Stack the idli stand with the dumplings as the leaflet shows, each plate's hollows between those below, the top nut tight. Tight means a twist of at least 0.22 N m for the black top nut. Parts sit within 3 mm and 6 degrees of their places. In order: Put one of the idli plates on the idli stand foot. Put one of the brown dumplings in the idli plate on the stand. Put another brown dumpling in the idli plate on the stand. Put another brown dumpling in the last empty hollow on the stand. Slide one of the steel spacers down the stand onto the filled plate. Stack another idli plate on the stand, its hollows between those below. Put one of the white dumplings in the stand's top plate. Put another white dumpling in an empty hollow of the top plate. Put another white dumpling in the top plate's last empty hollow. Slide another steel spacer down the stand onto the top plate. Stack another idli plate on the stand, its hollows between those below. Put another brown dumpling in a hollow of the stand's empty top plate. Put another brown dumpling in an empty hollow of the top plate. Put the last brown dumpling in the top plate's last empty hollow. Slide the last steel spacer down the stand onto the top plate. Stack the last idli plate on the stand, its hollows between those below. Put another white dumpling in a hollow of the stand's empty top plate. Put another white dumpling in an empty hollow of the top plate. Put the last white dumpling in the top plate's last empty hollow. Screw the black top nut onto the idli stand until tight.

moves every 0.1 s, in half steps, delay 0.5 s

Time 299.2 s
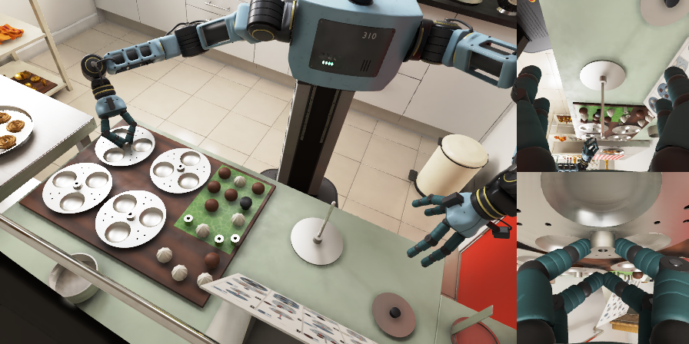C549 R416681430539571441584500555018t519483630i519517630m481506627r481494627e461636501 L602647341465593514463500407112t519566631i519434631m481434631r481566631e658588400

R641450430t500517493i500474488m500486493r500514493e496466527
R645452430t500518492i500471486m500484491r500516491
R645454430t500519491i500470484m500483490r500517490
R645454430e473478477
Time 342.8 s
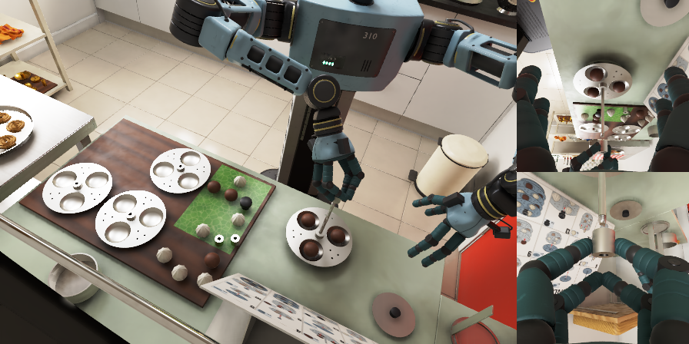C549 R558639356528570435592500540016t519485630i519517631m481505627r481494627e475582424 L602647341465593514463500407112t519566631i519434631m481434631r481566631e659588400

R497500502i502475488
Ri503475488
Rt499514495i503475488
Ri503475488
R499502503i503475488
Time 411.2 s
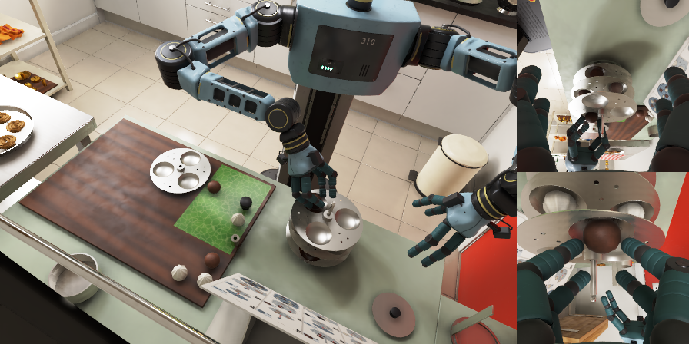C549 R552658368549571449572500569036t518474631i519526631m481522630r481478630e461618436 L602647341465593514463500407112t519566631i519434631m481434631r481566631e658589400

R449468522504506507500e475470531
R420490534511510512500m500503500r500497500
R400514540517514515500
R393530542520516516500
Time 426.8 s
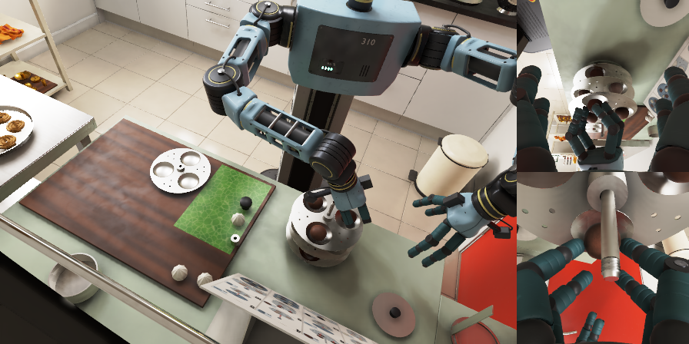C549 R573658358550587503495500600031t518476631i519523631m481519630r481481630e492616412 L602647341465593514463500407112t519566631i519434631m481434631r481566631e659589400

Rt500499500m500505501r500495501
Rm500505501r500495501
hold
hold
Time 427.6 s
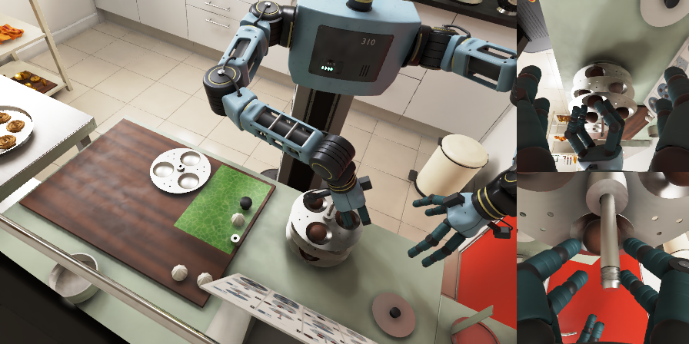C549 R573659358549587503495500600039t518472631i519527631m481525631r481475631e492617412 L602647341465593514463500407112t519566631i519434631m481434631r481566631e659589400

hold
R499474503499498498500
R496446508t500504500i500497500m500497500r500503500
R486422536t500503499i500496499m500496499r500504499
R473418568t500504500i500497500m500497500r500503500
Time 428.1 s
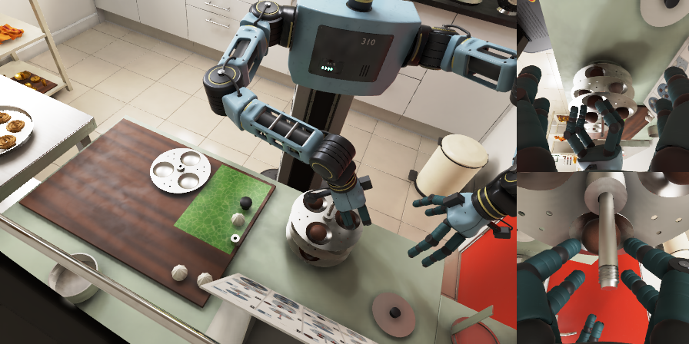C549 R573659359549587503495500600039t518472631i519527631m481527631r481473631e492617412 L602647341465593514463500407112t519566631i519434631m481434631r481566631e659589400

R453440599t500503499i500496499m500496499r500504499
R431472609502504499500t500499500i500501500m500501500r500499500
R402510584503526493500t500502500i500496500m500496500r500504500
R381536545502548489500t500500501i500501501m500501501r500499501
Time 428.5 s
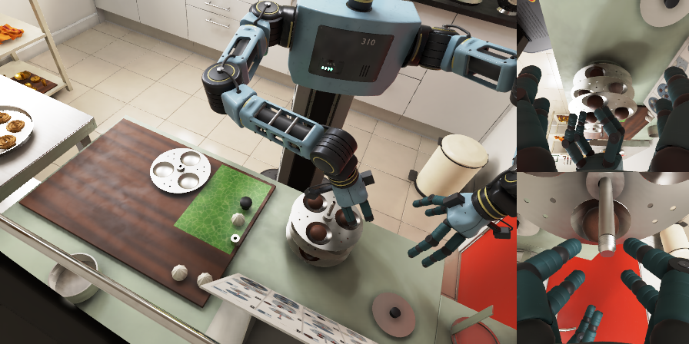C549 R573653359550587502494501600037t518473631i519526631m481527631r481473631e492615412 L602647341465593514463500407112t519566631i519434631m481434631r481566631e659589400

R371554504501564487500
R369560479500570486500
R370562467497572485500i500501500r500499500
R371562461496572486500e449500596
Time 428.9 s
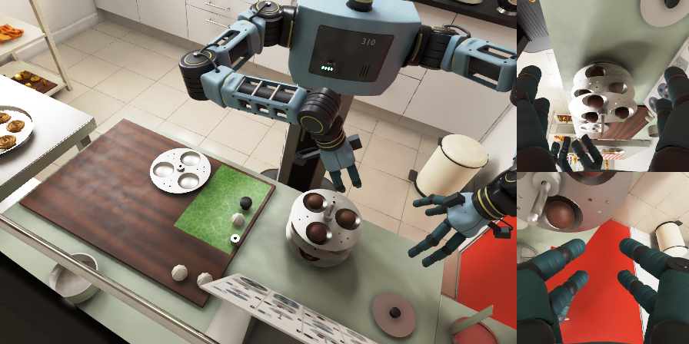C549 R564644375551586500497502600032t518476630i519524630m481524630r481476630e478612418 L602647341465592514463500407112t519566631i519434631m481434631r481566631e659589400

R372560460492572488500
R372560460491572489500
R376560462489570491500
R382558463487568492500
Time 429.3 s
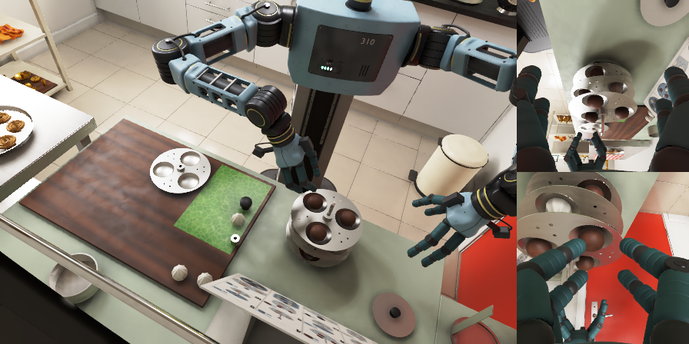C549 R541653375554582479535500594031t518476631i519524631m481524631r481476631e459616438 L602647341465593514463500407112t519566631i519434631m481434631r481566631e658589400

R401546470489556495500
R425534478491544497500
R459520489494526499500
hold
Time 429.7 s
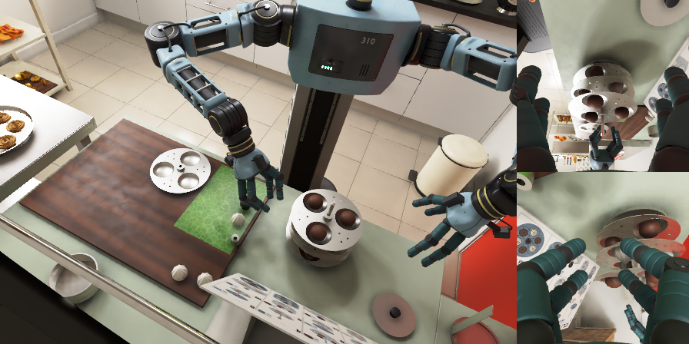C549 R518664366545576453572499569032t518476631i519524631m481524631r481476631e451616454 L602647341465593514463500407112t519566631i519434631m481434631r481566631e658589400

hold
hold
hold
hold
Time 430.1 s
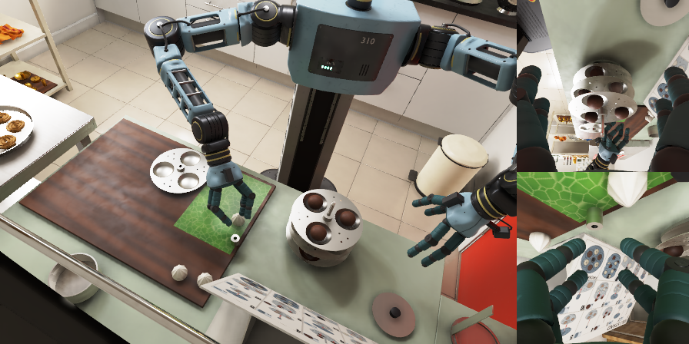C549 R501672360530571437590500543032t518476631i519524631m481524631r481476631e449616462 L602647341465593514463500407112t519566631i519434631m481434631r481566631e658589400

R502498499
hold
R503498501
hold
hold
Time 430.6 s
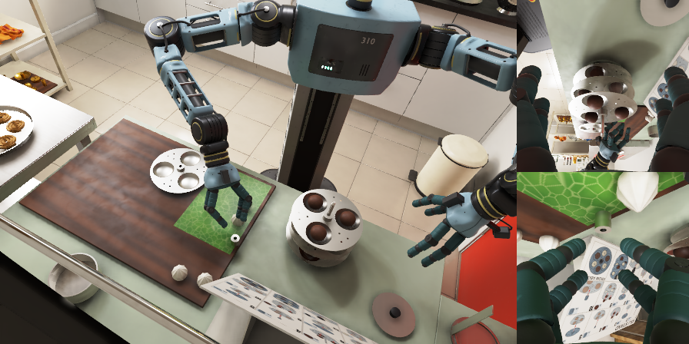C549 R499673360528571435592500540032t518476631i519524631m481524631r481476631e449616462 L602647341465593514463500407112t519566631i519434631m481434631r481566631e658589400

hold
R508514490
R512530478
R518544466
R519548463
R516542470
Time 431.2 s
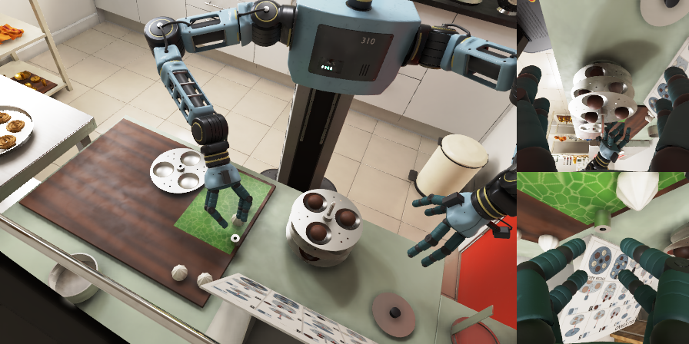C549 R500673360528571435592500540032t518476631i519524631m481524631r481476631e449617462 L602647341465593514463500407112t519566631i519434631m481434631r481566631e658589400

R513528479t500506500i500494500m500495500r500506500
R507516488i500490500r500510500
R504508495t500506500i500495500m500494500r500505500
Rt500506500i500495500m500494500r500505500
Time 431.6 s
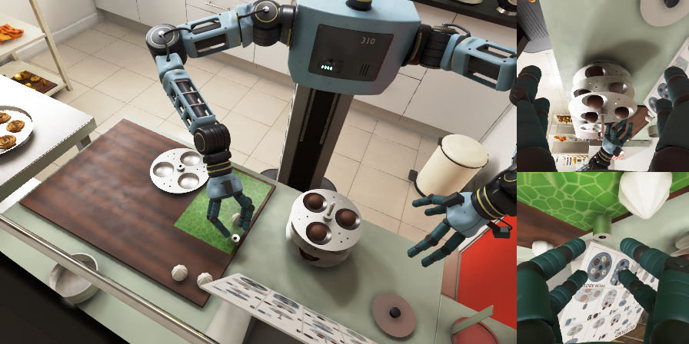C549 R502678355529571435592500540032t518476631i519524631m481524631r481476631e451619458 L602647341465593514463500407112t519566631i519434631m481434631r481566631e658589400

Rt500501500i500499500m500495500r500504500
Rt500504498i500494498m500495498r500505498
Rt500509496i500485494m500488495r500513495
Rt500515494i500477490m500481491r500519491
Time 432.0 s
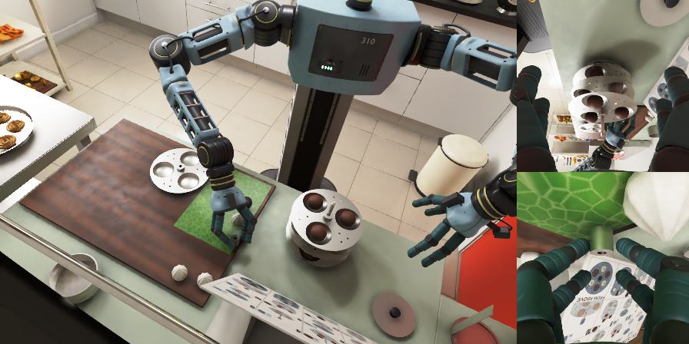C549 R504683351528571435592500540021t518481631i519518631m481521631r481481631e453623453 L602647341465593514463500407112t519566631i519434631m481434631r481566631e658589400

R501494502t500515494i500475489m500481491r500519491
R504472502t500516493i500475488
R509446503e494480499
R529422504t500516494i500476489e496476493
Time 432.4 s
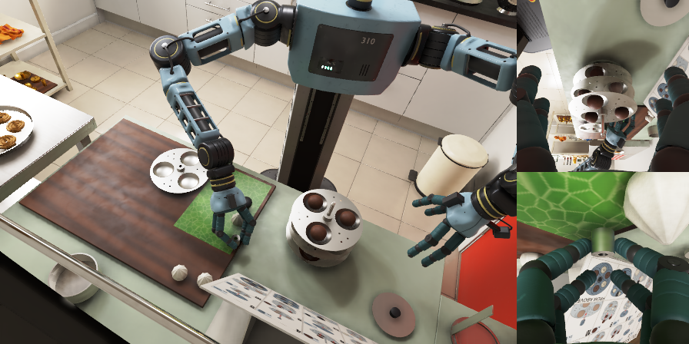C549 R504684351528571435592500540017t518484631i519517631m481513630r481488630e454624452 L602647341465593514463500407112t519566631i519434631m481434631r481566631e658589400

R552412506e502480482
R575410508e508488473
R588416509e515492461
R595420509t500515494m500489495r500511495e519494453
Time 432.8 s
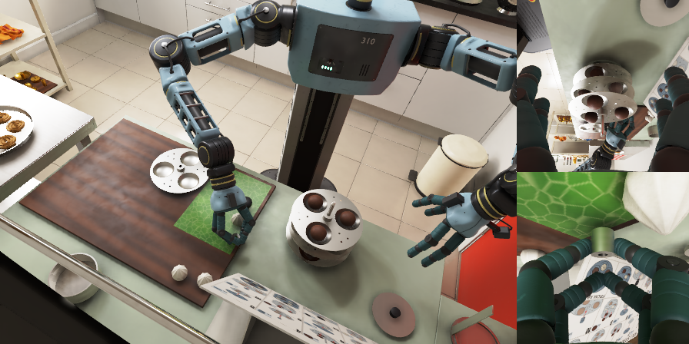C549 R504681351528571435592500540015t518484630i519516631m481506627r481495627e453624452 L602647341465593514463500407112t519566631i519434631m481434631r481566631e658589400

R598422510t500514494i500477490m500490495r500510495
R598424510
R596424511t500513495i500478491m500491496r500509496
R596424511
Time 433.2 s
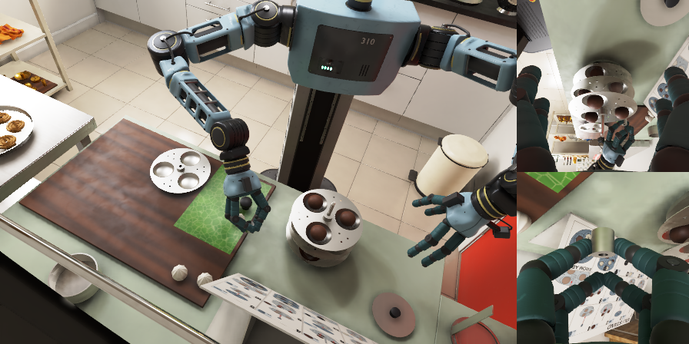C549 R514666352528571435592500540015t518484631i519516631m481506627r481495627e453620451 L602647341465593514463500407112t519566631i519434631m481434631r481566631e658589400

R598426510i500479491r500508496e550484431
R599436511m500492496e554478430
R596450511t500512496r500507496
R582474511t500511496i500480492m500493497
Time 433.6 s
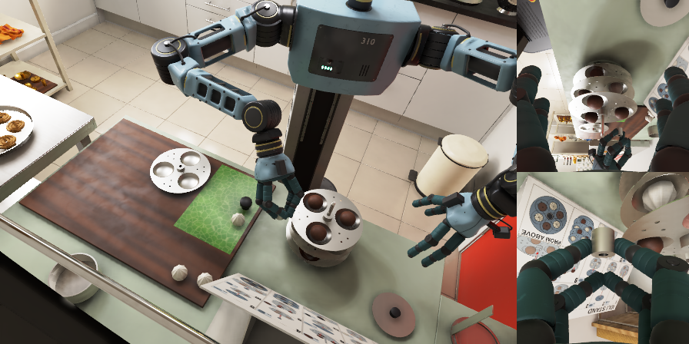C549 R531653354528571435592500540016t518485631i519516631m481506627r481495627e457619442 L602647341465593514463500407112t519566631i519434631m481434631r481566631e658589400

R560492508r500507497
R535502506i500481492m500494497r500506497
hold
hold
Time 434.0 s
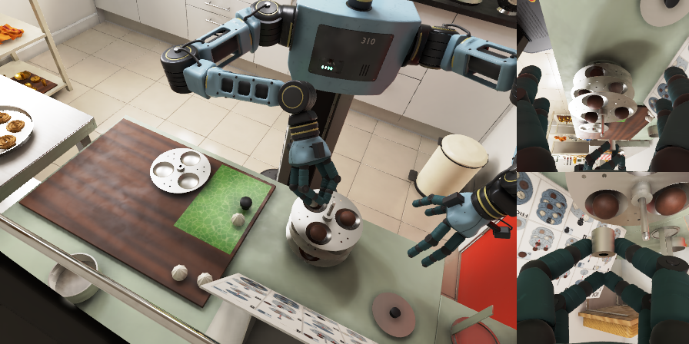C549 R548641355528571435592500540016t518485631i519517631m481507627r481495627e466616430 L602647341465593514463500407112t519566631i519434631m481434631r481566631e658589400

R499500503
hold
hold
hold
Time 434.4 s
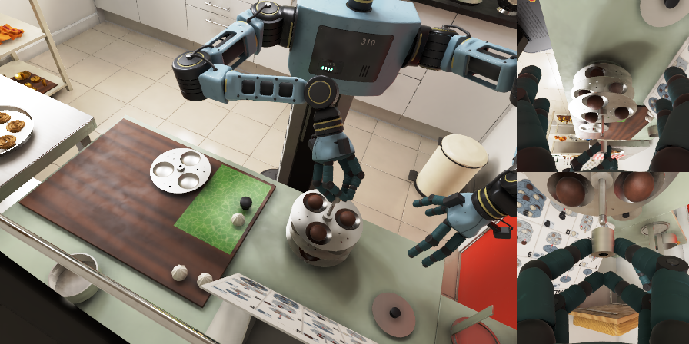C549 R558639356528571435592500540016t518484631i519516631m481507628r481495627e474615422 L602647341465593514463500407112t519566631i519434631m481434631r481566631e658589400

R498500504
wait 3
R498506501
R497512499t500510496r500505497
R497518499
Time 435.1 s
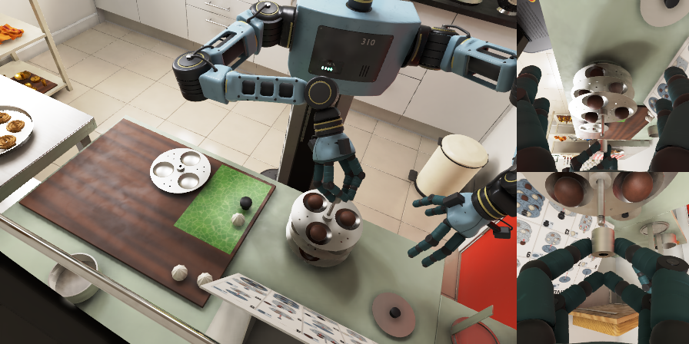C549 R558639356528571435592500540016t518484631i519516631m481507628r481495627e474615422 L602647341465593514463500407112t519566631i519434631m481434631r481566631e658589400

R498518501
Rt500511496i500480491r500507497
R499504503t500512495i500479490m500492496r500508496
Ri500478490r500509496
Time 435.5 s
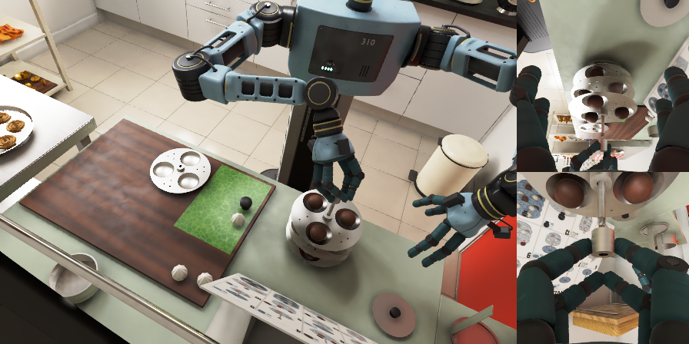C549 R558640356528571435592500540016t518484631i519516631m481507628r481495627e474616422 L602647341465593514463500407112t519566631i519434631m481434631r481566631e658589400

hold
Rt500513496m500491496
R499502503t500513495i500477489m500491495r500509495
R499518503
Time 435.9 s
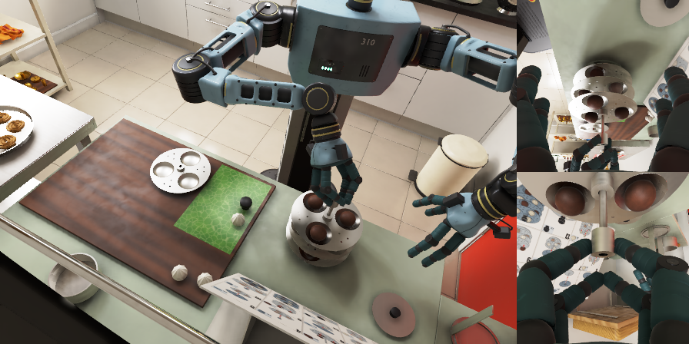C549 R558643356528571435592500540016t518484631i519516631m481506627r481494627e473617423 L602647341465593514463500407112t519566631i519434631m481434631r481566631e658589400

R499534503i500478490
R499548503
R499548503
R499538503
R499526503t500510496i500484493m500494497r500506497
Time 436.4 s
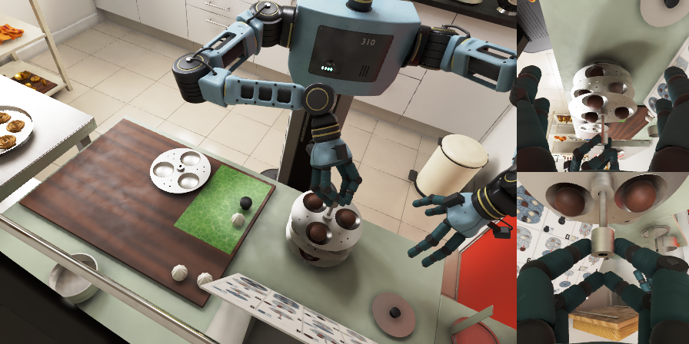C549 R558643356528571435592500540016t518484631i519516631m481506627r481495627e473617423 L602647341465593514463500407112t519566631i519434631m481434631r481566631e658589400

R499514503t500503499i500494498m500498499r500502499
R499508503t500499500i500501500m500501500r500499500
Rt500497500i500503500m500503500r500497500
Rt500495500i500505500m500505500r500495500
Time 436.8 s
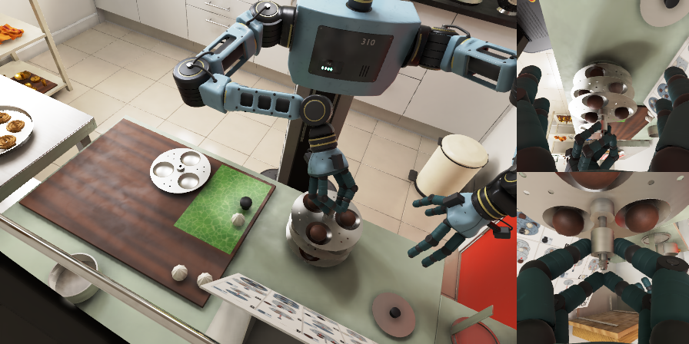C549 R558651356528571435592500540016t518484631i519516631m481506627r481495627e473621424 L602647341465593514463500407112t519566631i519434631m481434631r481566631e658590400

Rt500492500i500508500m500511502r500487502
Rt500495500i500506500m500512503r500486503
Ri500503500m500511503r500488503
R499496506m500508502r500492502
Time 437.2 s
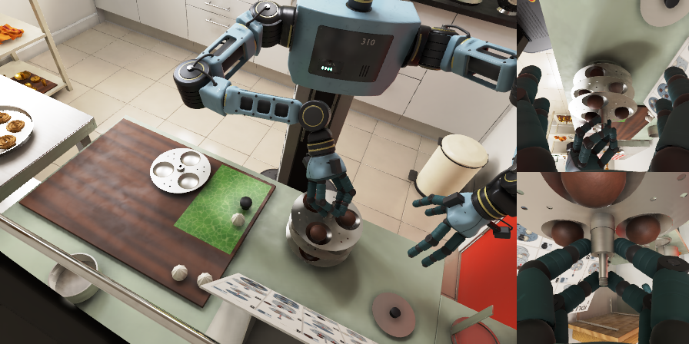C549 R558654356528571435592500540019t518482631i519517631m481508628r481494627e473623424 L602647341465593514463500407112t519566631i519434631m481434631r481566631e658589400

R489484524e485488510
R476470547500498500500t500499500i500501500m500504501r500496501e468480524
R448464573500492500500e438476555
R418468590500486500500e409470594
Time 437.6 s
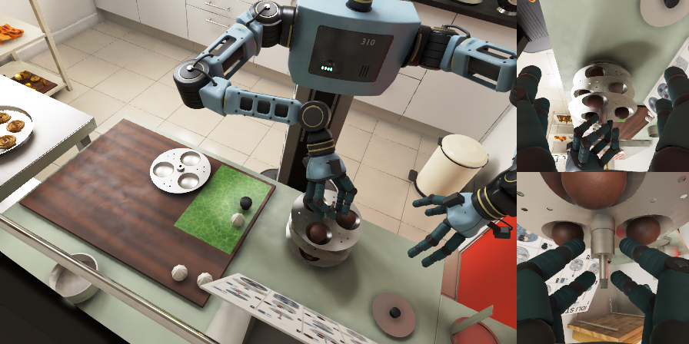C549 R558654356528571435592500540032t518476631i519524631m481518629r481482629e473623424 L602647341465593514463500407112t519566631i519434631m481434631r481566631e658589400

R390488590500482500500m500501500
R372508583500480500500
R365526575503480501500
R363532569503480501500
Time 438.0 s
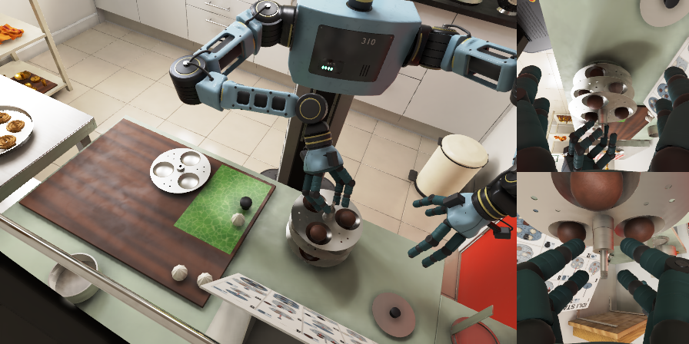C549 R555651361529571435591500541033t518475631i519524631m481524631r481476631e471621426 L602647341465593514463500407112t519566631i519434631m481434631r481566631e658589400

R362534568500480500500
R361536566500480500500
R360534567500480500500
R358534565500482500500e521454618
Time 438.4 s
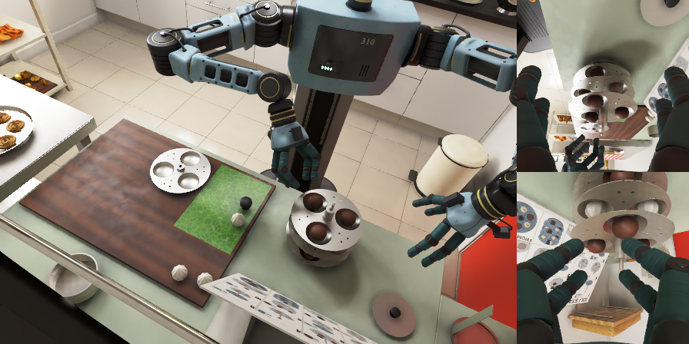C549 R536650376536570438586500550034t518475631i519525631m481525631r481475631e454616447 L602647341465593514463500407112t519566631i519434631m481434631r481566631e658589400

R357534564500482500500e524470594
R360534564500482500500e524488575
R361534566500480500500e519498554
R361534566500480500500e515508541
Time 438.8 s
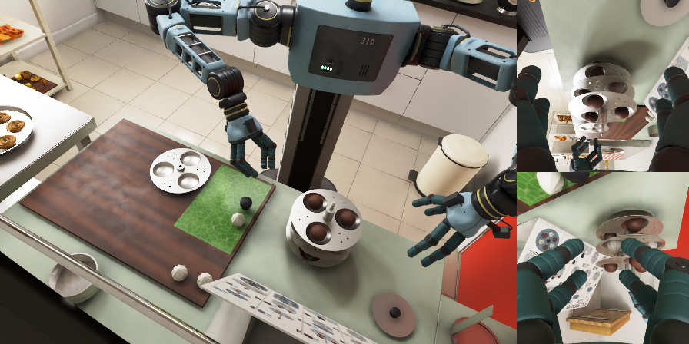C549 R512656388543571444579500561034t518475631i519525631m481525631r481475631e447606479 L602647341465593514463500407112t519566631i519434631m481434631r481566631e658589400

R363534565500480500500
R369532563500480500500
R390526554500484500500
R417520541500488500500
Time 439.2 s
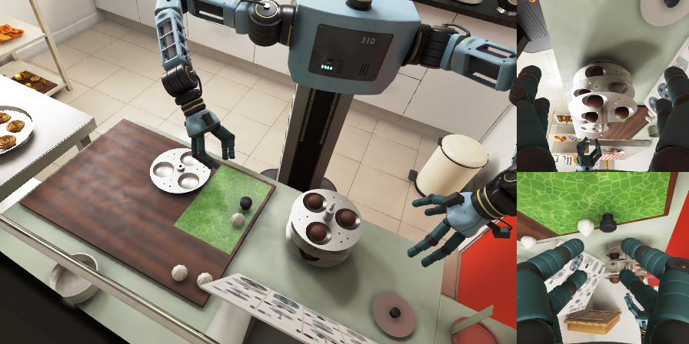C549 R487663399549571449572500569034t518475631i519525631m481525631r481475631e451600498 L602647341465593514463500407112t519566631i519434631m481434631r481566631e658589400

R452512525
hold
hold
hold
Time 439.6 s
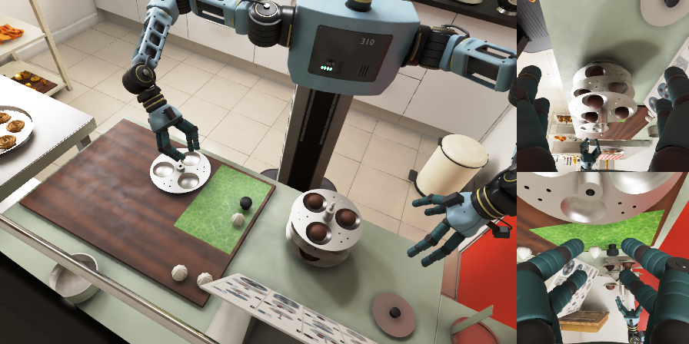C549 R463668410555570455563500578034t518475631i519525631m481525631r481475631e453601504 L602647341465593514463500407112t519566631i519434631m481434631r481566631e658590400

R501498502499500503500
hold
R508508497
R518522491
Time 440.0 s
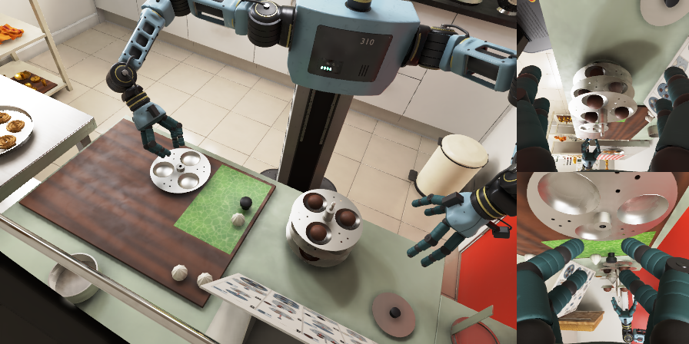C549 R454671414557570457560499580034t518475631i519525631m481525631r481475631e452602502 L602647341465593514463500407112t519566631i519434631m481434631r481566631e658590400

R529536483
R537546476
R535546477500500500500
R528536484
R518522491t500511500i500489500m500489500r500511500
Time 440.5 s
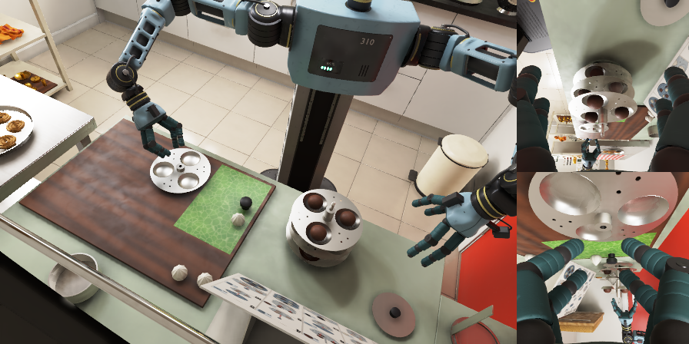C549 R454671414557571457560500580034t518475631i519525631m481525631r481475631e452602502 L602647341465593514463500407112t519566631i519434631m481434631r481566631e658590400

R509510496t500505499i500492498m500492498r500508498
R506504498t500503500i500496500m500496500r500504500
Rt501500500i500495500m500495500r500505500
Rt500507499i500491498m500492498r500508498
